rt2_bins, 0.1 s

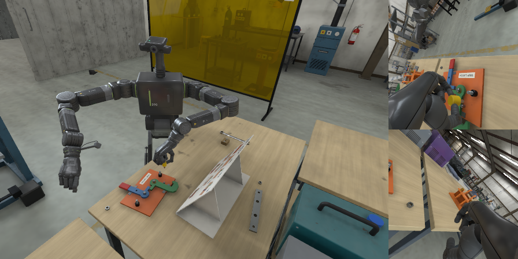R 657 -344 94, 37 -7 -93, 89 31 33, 21, tips 16 22 107, 17 72 108, 6 44 74, -10 40 66, -21 39 60. L 521 28 94, 29 8 -95, -25 97 1, 8, tips 17 -30 107, 18 -62 108, 6 -45 63, -10 -43 56, -22 -42 51. Base. Camera 1277 63 818, -82 11 -56, 10 99 6

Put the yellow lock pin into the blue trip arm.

0 128 128 128 128 128 128 200 128 128 128 128 128 128 128 128 128 128 128 128 128 128 128 139 113 128 128 128 128 255 128 128 128 128 128 128 128 128 128 128 128 128 128 128 128 128 128 128
